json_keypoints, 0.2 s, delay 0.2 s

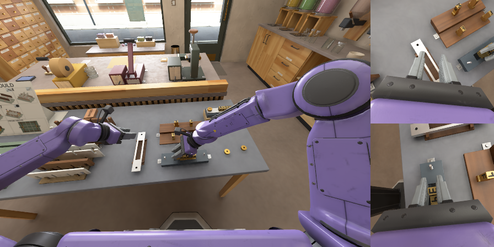R 413 47 911, -6 65 -76, 100 9 0, 21. L 472 253 996, 53 -37 -77, -57 -82 0, 33. Base. Camera 129 0 1458, 66 -1 -75, -1 -100 0
{"right": {"points": [420.5, -31.5, 1001.3, 392.8, 44.9, 910.6, 433.8, 48.7, 910.7]}, "left": {"points": [408.8, 296.7, 1088.4, 457.1, 231.0, 996.4, 487.4, 274.9, 996.4]}, "base": [0.0, 0.0, 0.000]}

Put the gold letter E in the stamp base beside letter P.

{"right": {"points": [420.5, -33.5, 992.8, 403.2, 43.8, 902.1, 423.4, 45.7, 902.2]}, "left": {"points": [408.5, 296.6, 1088.6, 456.8, 230.9, 996.6, 487.1, 274.8, 996.6]}, "base": [-0.1, 0.0, 0.000]}
